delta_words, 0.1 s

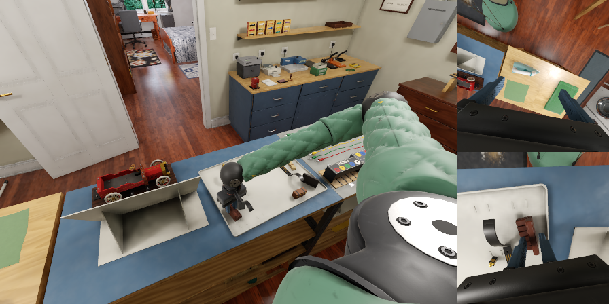R 15 733 475, -1 100 0, -82 0 -58, 25. L -767 133 -103, 0 100 0, -83 0 -56, 110. Base. Head -34 41. Camera 789, 0 66 75, 100 0 0

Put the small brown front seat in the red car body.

R down 14 near 1 tipaway 0 L right 0 tipaway 0 B500500500
